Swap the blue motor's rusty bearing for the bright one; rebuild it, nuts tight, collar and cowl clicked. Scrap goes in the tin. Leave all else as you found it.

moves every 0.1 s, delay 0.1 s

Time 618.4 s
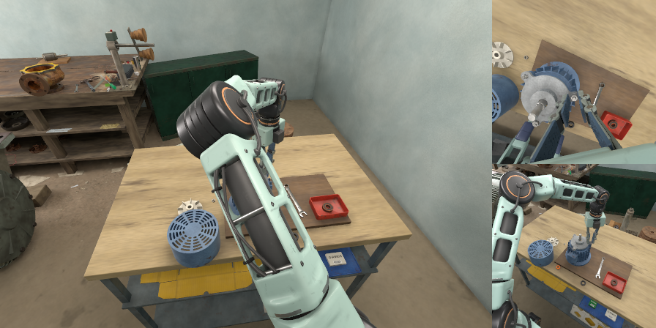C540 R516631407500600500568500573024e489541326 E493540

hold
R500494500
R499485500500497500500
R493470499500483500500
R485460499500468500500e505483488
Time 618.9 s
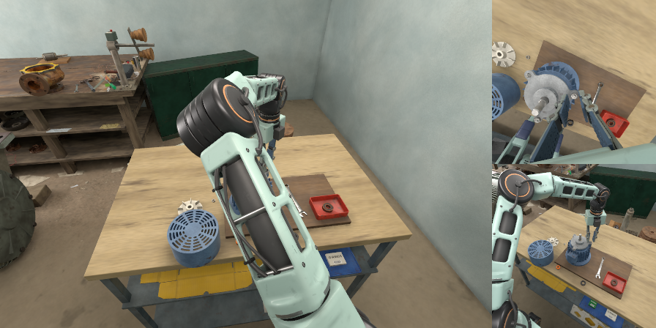C540 R515624407500600500560500580024e490538324 E493540

R472463499500461501500e502486487
R461474498499460500500e498490489
R453489497499460500500e493495491
R449502497499458500500
R452515497499459500500
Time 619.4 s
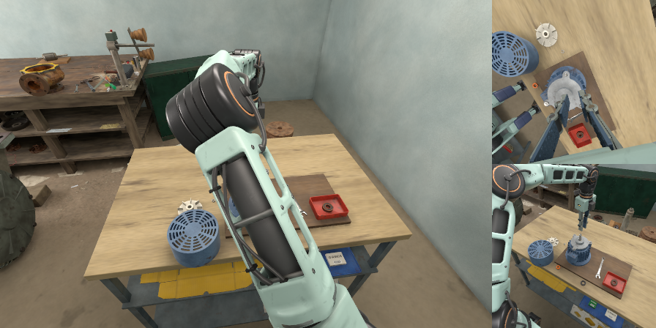C540 R494613405500600500488500599024e488533318 E493540

R454524498500459501500
R459532497500460501500
R463538497499459501500
R469543498499458500500
R475546499500459501500e490517507
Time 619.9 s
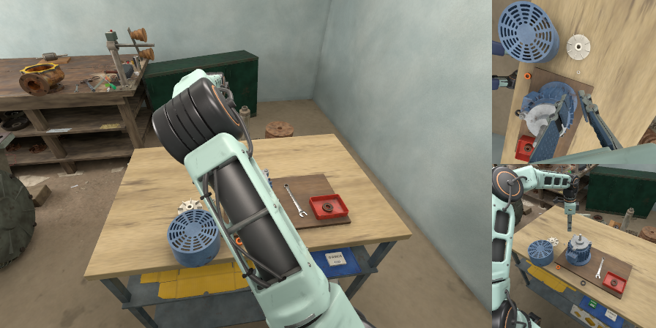C540 R472631404501600499422501563024e483539320 E493540

R480548499500459501500e492517508
R484549499500460501500e496518511
R490548499500462501500
R495544499500466501500
R498532499500479501500
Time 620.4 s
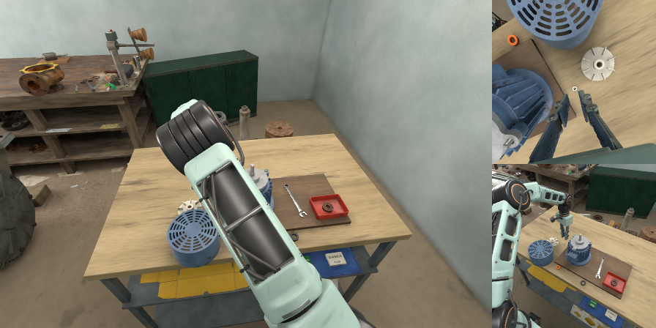C540 R465657403500600499400500496024e481549326 E493540

R500520500501492500500
R500509500
hold
hold
hold
hold
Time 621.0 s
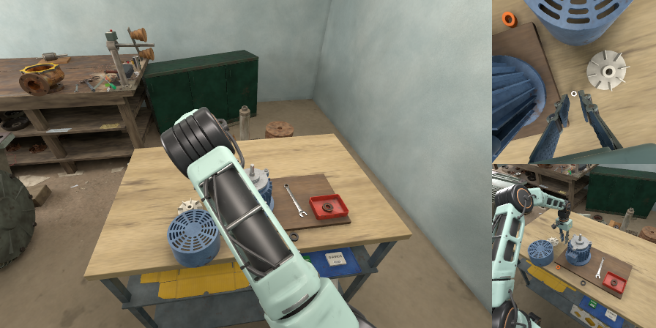C540 R465662403500600500401500489024e480551327 E493540

R500509500500498500500
R500518500499497500500
R501520501
R501514501500499501500
R500507500
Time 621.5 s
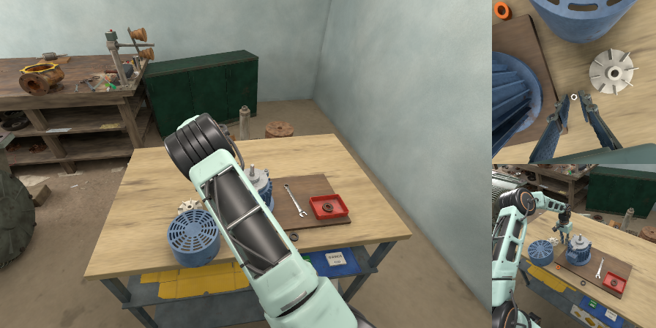C540 R465669403500600500401500486024e481555330 E493540

hold
hold
R500502499500500499490
R500502499500500499490
R500502499500500500478
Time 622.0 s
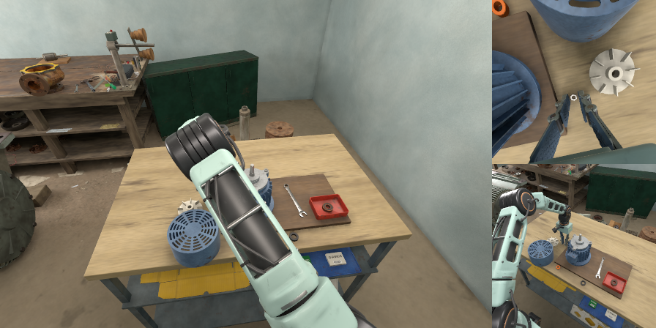C540 R465669403500600500401500485014e480555329 E493540

hold
hold
hold
R501501500
hold
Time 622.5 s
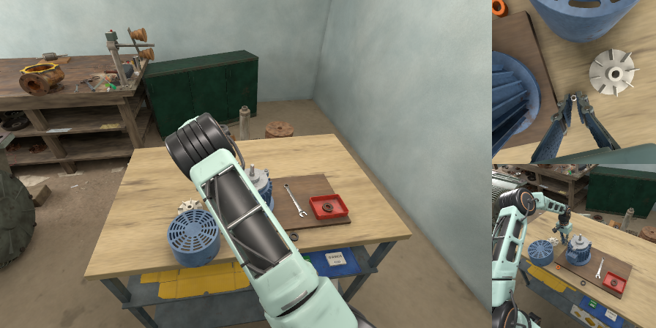C540 R464669403499600500401499485012e480555330 E493540

hold
R501496500
R501488500499497499500
R499475500499480500500
R499464500500461500500
R501459500500450500500e513476494
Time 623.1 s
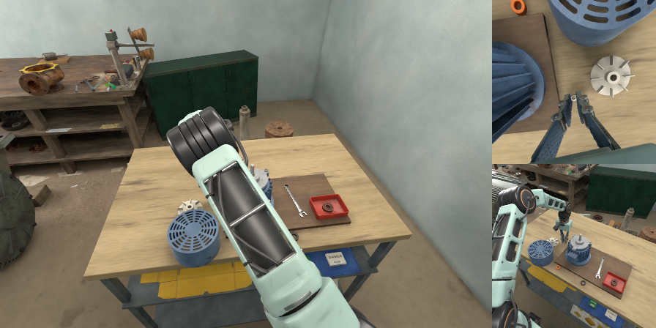C540 R465660403500600500410500457012e484549328 E493540

R502458501499448500500
R502459500499448500500
R504459500499448500500
R505458500499447500500
R506459501499447500500
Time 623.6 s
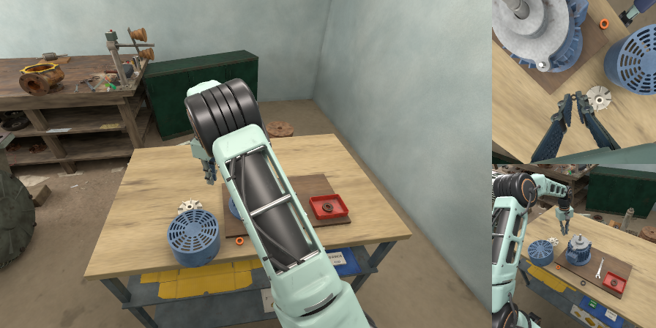C540 R467637403500600500485500401012e493537325 E493540

R508460501499447500500
R511460500499447500500e518485496
R516463500499448500500e518486495
R520466500499448500500e521487496
R527478500499448501500e524488497
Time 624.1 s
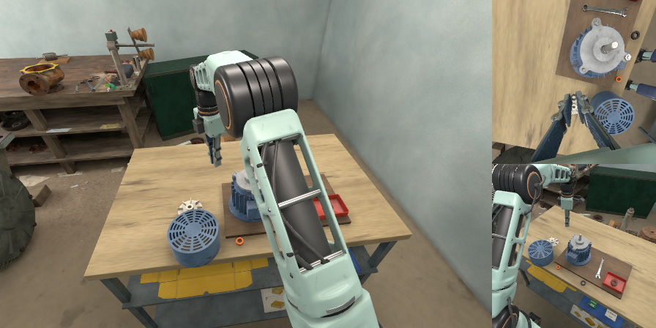C540 R474616403501600500574500433012e504528323 E493540

R532491500499449501500
R530508500499452500500
R524519499499457500500
R513522499500473500500
R505517500500489500500
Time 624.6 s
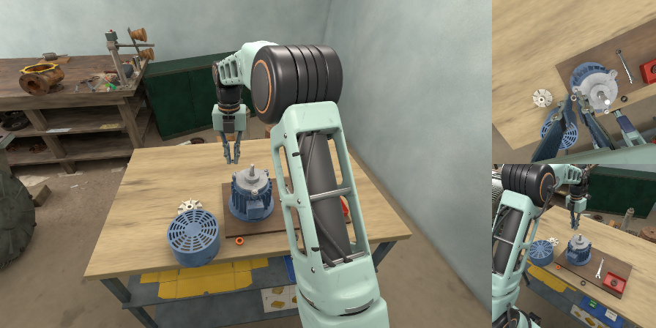C540 R487620403500600500600500505012e515526324 E493540

R500509500
hold
hold
hold
hold
R500504499
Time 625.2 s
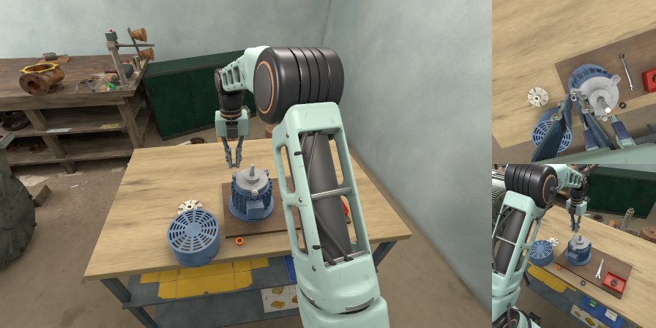C540 R488622403500600500600500507012e515526324 E493540

R501507499
R501510499500499500500
R501511499
R501511499
R501509499
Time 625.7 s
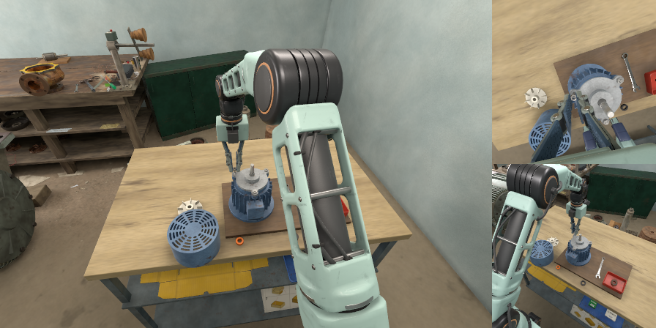C540 R488628403500600500600500508012e515527325 E493540

R500507500
R499506500
hold
hold
hold
hold
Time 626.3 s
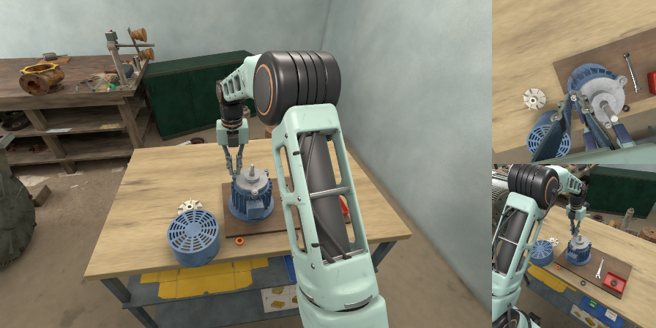C540 R488630403500600500600500508012e515528326 E493540

R501502501500524500500
R501501501501547500500
R501501501501555499500e484500496
R501501501500556499500
R501501501500557499500
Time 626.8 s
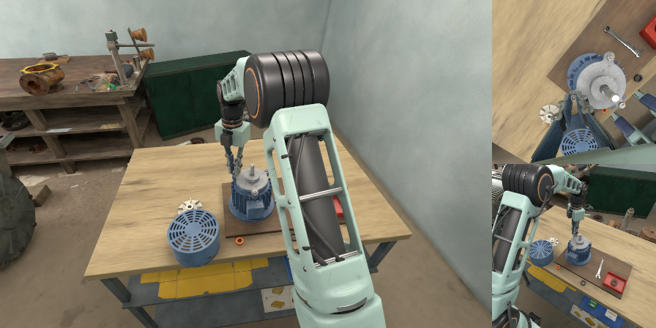C540 R488630403499600500579500438012e510528324 E493540

R502501500501557499500
R502501500501556499500
R502501500500556498500
R502501500500556499500e483504497
R502501500500556499500
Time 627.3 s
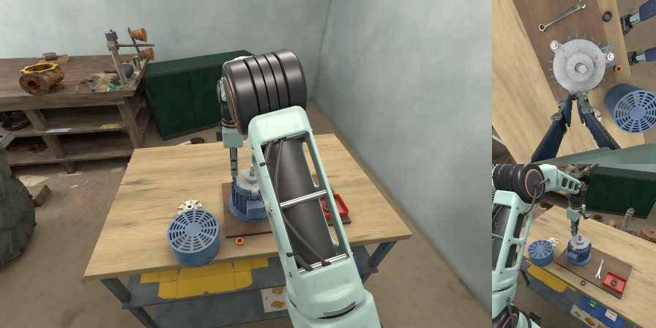C540 R488630403499600500485500401012e503528322 E493540

R502501499500556499500
R502501499500557499500
R502500499500557499500
R502500499500556499500
R502500499500555499500e483506497
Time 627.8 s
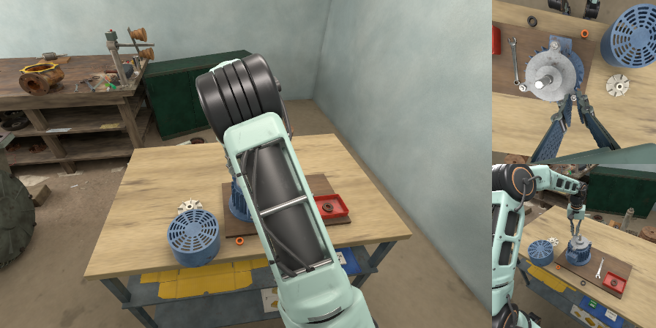C540 R488630403499600500407499463012e496530321 E493540

R502500499500555499500
R502500499500557499500
R501500499500557499500
R501500499500556499500
R501500499500556499500e483509497
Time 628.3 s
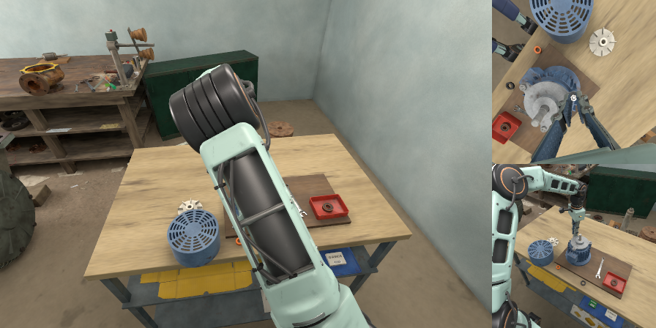C540 R488630403499600500422499562012e488534319 E493540

R501499499500555499500
R501499499500556499500
R501499499500556499500
R500499500500556499500
R500499500501556499500e484513498
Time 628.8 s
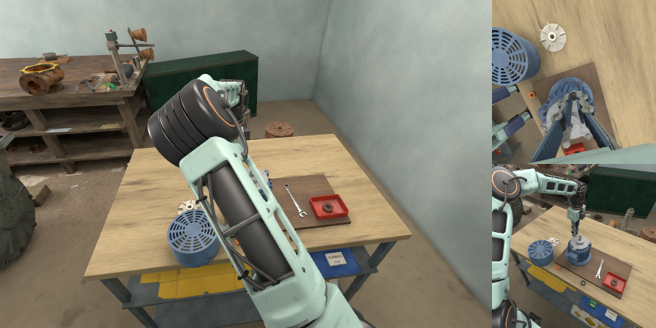C540 R488631403499600500513500599012e481539318 E493540

R500499500501557499500
R501499501501556499500
R501498501501552499514
R501498501501532499510
R500499501500512499500
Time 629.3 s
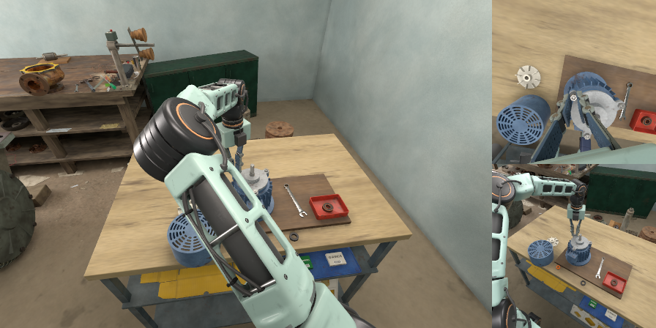C540 R488630403500600501586500551023e475544317 E493540

hold
R500501500500496500500
R500501499500477500500
R500500499500457500500e507492501
R501500500499448500500
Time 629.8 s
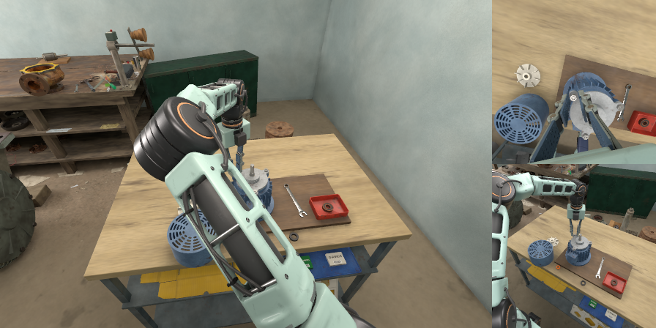C540 R488630403500600500567499575022e477542317 E493540

R500500500499447500500
R500500500499446501500e511490501
R500500500499446501500
R500500500500446501500
R500500500500446501500
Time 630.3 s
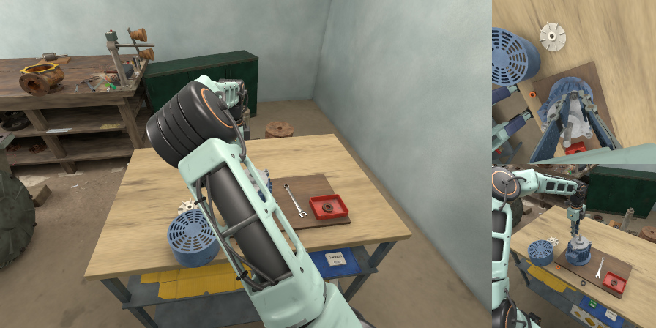C540 R488630403500600500483500599022e482538318 E493540

R500500499499446500500
R500500500499447500500e510495502
R500500500500446500500
R500500500500446501500
R500500500499446501500
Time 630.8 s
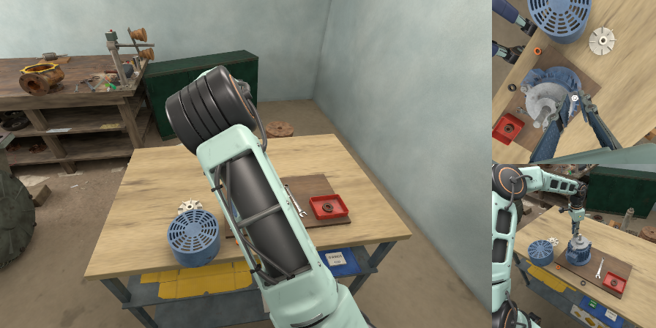C540 R488630403500600500404500529022e490533320 E493540

R500500500499446500500
R499500500500447500500
R500500500500446500500e511496502
R500500500499447500500
R499500500499447501500
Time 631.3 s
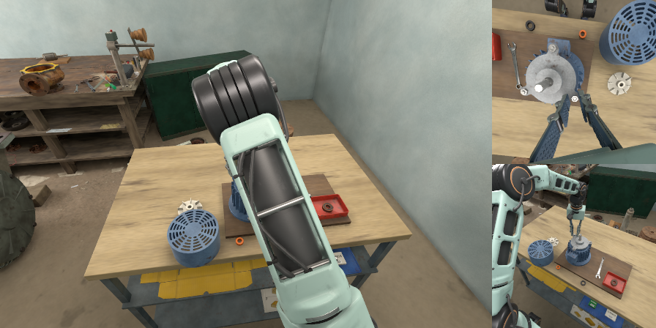C540 R488630403500600500419500442022e496530321 E493540

R500500500499447501500
R501500500499447500500e511498503
R500500500500447500500
R499500500500446501500
R500500500499446501500
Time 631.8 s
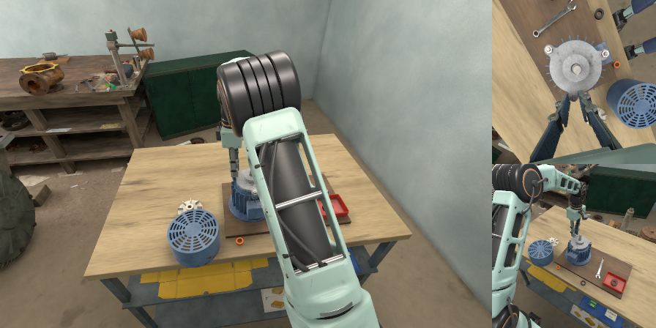C540 R488630403500600500516500401022e505528323 E493540

R500500500499447500500
R499501500500447500500e509499502
R500500500500450501500
R500500500499468501500
hold
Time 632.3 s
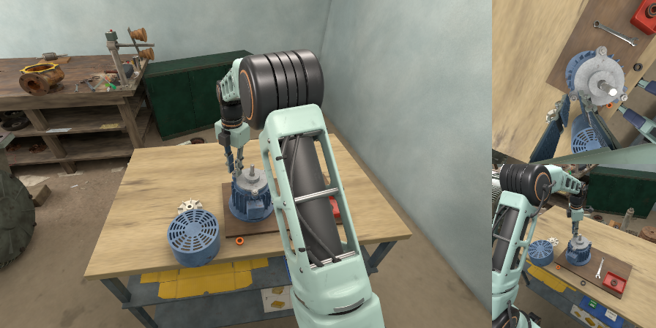C540 R488630403500600500585500448022e510528325 E493540

R500501500500498500500
R500500500501500500478
hold
hold
hold
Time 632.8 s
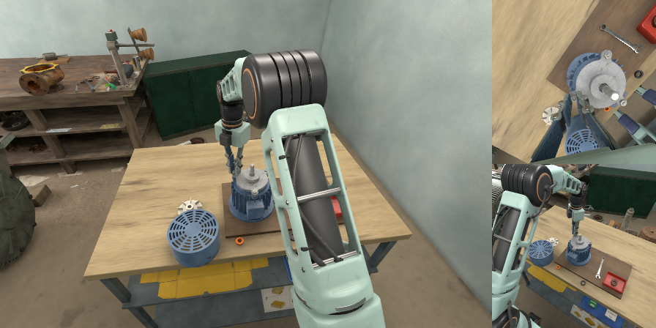C540 R488630403500600500586500449013e510528324 E493540

hold
hold
hold
hold
R501500499500523500500
R501500499500545499500
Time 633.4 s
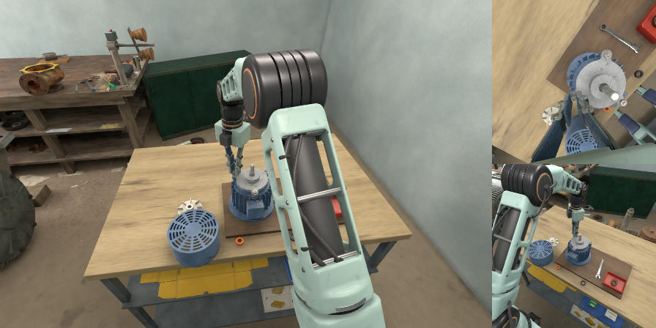C540 R488630403500600501579501439012e510528324 E493540

R501500499500553499500
R501500499500554499500
R501500499500555499500e483503497
R501500500500554499500
R501500500500554499500
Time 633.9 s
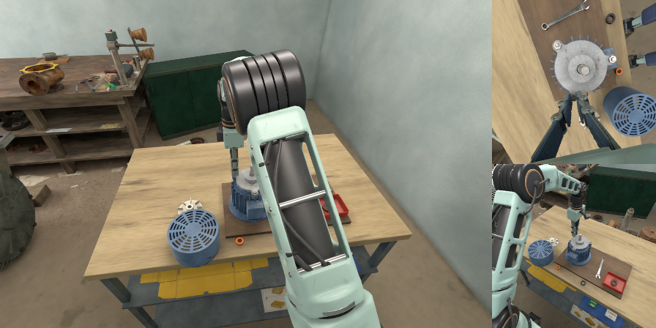C540 R488630403500600500491500400012e503529322 E493540

R501500500500554499500
R501500500500554499500
R501500500500554499500
R501500500500554499500e484505496
R501500500501553499500
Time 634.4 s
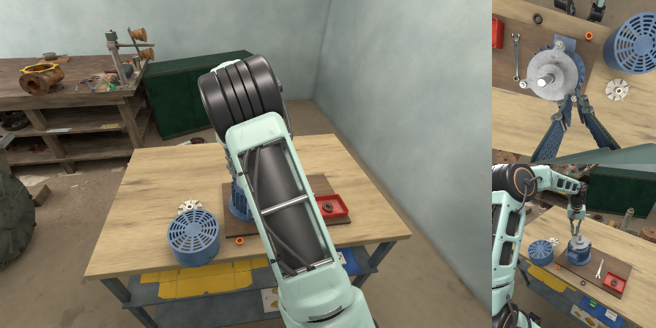C540 R488630403499600499411499454012e496531321 E493540

R501500500501554499500
R501500500500554499500
R501499500500554499500
R501499500501554499500e484507496
R502499500501554499500
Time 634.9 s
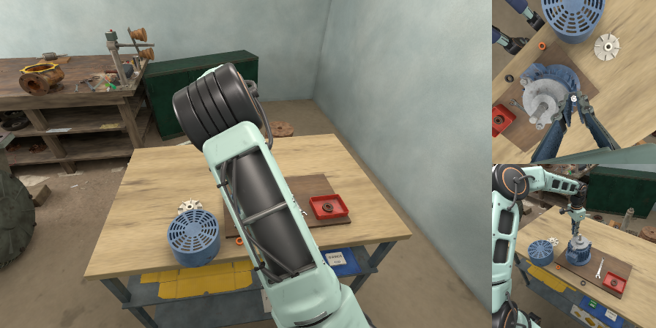C540 R488630403499600500414499551012e489534319 E493540

R502499500500554499500
R502499500500554499500
R502499500500553499500
R502499500501554499500e484511497
R502499500501554498500
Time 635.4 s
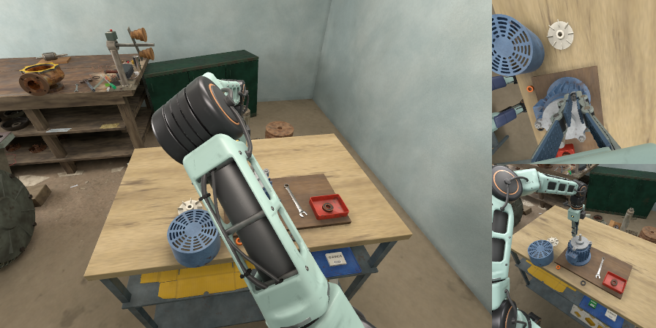C540 R488631403499600500498500600012e482538318 E493540

R502499500500553498500
R502499500500554499500
R502499500501554499500
R502499500501550499514
R502498500500531499510
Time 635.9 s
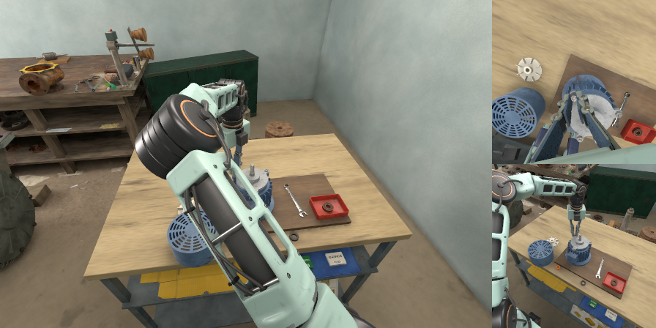C540 R488630403499600500582500558015e476543317 E493540

R501499500500512499500
hold
R499501500500496500500e497502500
R500500500500477500500e502498501
R500501500499457500500
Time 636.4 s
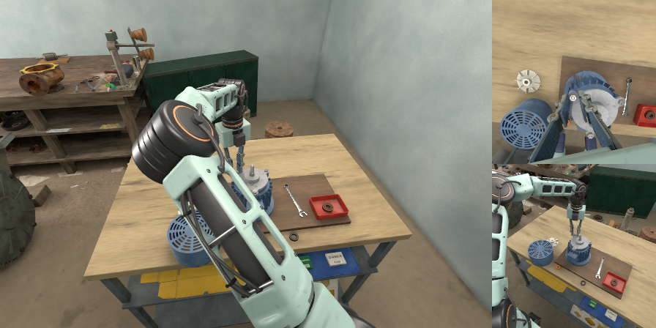C540 R488631403500600500580500560022e475544317 E493540

R500500500499448500500
R500500500500447501500
R500500500500446501500e510490501
R500500500499446500500
R499500500499446500500
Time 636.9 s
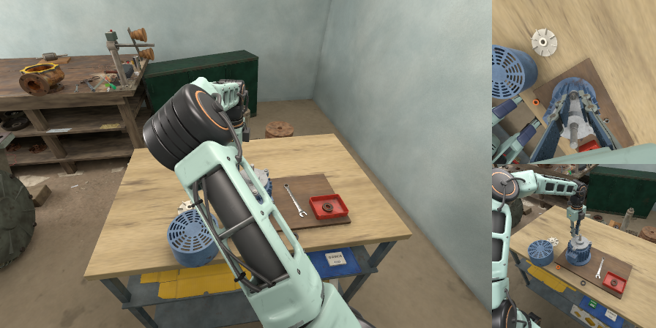C540 R488631403500600500492500600022e482538318 E493540

R500500500500447500500
R500499500500447501500
R500500499499446501500
R500500500499446500500e511494502
R500500500500446500500
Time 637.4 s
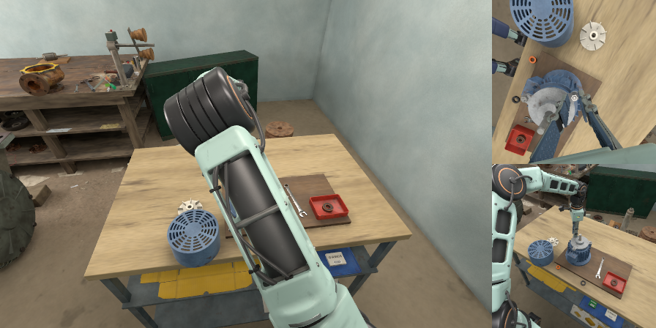C540 R488631403500600500412500547022e489534319 E493540

R499500500500447500500
R501500500499447500500
R500500500499446501500
R500500500499446501500e511497503
R500500500499446500500
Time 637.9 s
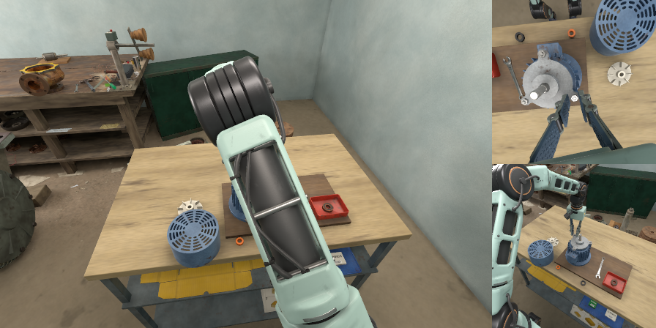C540 R488630403500600500413500450022e496531321 E493540

R499500500500447500500
R500500500500446501500
R500500499499446501500
R500501500499446500500
R500500500500447500500
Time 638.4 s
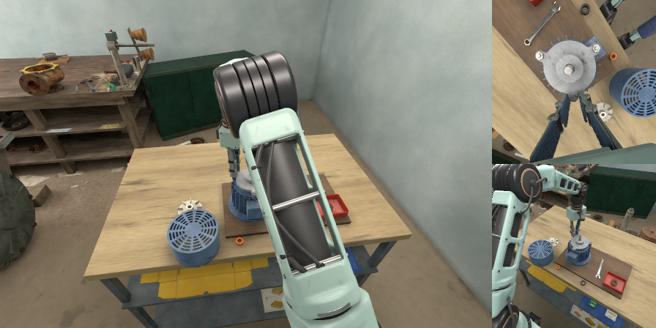C540 R488631403500600499496500400022e503529323 E493540

R500500500500447501500e510498502
R500500500499446501500
R499501500499447500500
R500500500500450500500
R500499500500468501500
